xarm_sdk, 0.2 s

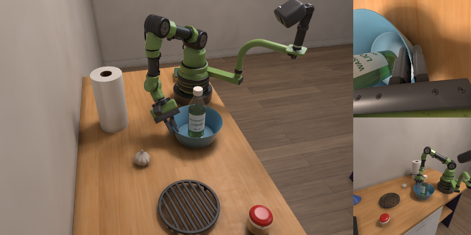R 300 88 56, 18 61 -77, 70 -63 -34, 8. Camera 932 488 707, -67 -41 -62, -53 85 0
arm.set_servo_cartesian([299.7, 88.2, 56.4, -156.4, -32.6, 34.9])
arm.set_gripper_position(76)

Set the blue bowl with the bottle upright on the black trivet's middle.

arm.set_servo_cartesian([300.6, 88.7, 67.4, -155.8, -32.7, 34.5])
arm.set_gripper_position(1)
